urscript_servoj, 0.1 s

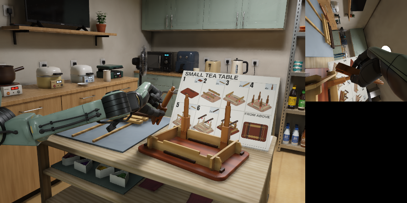R joints 65 7 101 76 -63 -111, 511 -418 156, 73 -47 -50, 69 49 54, 21, tips 20 35 148, 31 75 150, 8 76 150, -13 52 68. Torso joints 655. Base. Camera -320 -729 381, 90 37 -22, 38 -92 2
servoj([1.1333, 0.1237, 1.7543, 1.3224, -1.1051, -1.9350])
rq_move(209)
set_thumb([0.020, 0.035, 0.148])
set_index([0.031, 0.075, 0.150])
set_middle([0.008, 0.076, 0.150])
set_ring([-0.013, 0.052, 0.068])
set_torso([0.655])
set_base([0.000, 0.000, 0.0000])

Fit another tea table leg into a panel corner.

servoj([1.1898, 0.1726, 1.7076, 1.3578, -1.2648, -2.0624])
rq_move(241)
set_thumb([0.021, 0.050, 0.144])
set_index([0.030, 0.067, 0.147])
set_middle([0.008, 0.069, 0.147])
set_base([0.000, 0.000, -0.0001])
